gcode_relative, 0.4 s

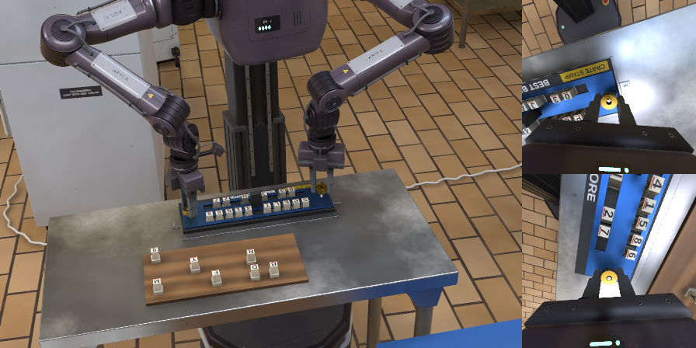R 278 -309 44, 0 0 -100, 99 16 0, 29. L 336 19 52, 0 0 -100, 51 86 0, 29. Base. Camera 1735 -615 1118, -79 27 -55, 35 94 -4

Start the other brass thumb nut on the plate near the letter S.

T1 G91 G1 X0.0 Y0.0 Z0.0 A0.0 B0.0 C0.0 S0.1
T2 G91 G1 X-0.1 Y-0.1 Z-6.8 A0.0 B0.0 C0.0 S0.2
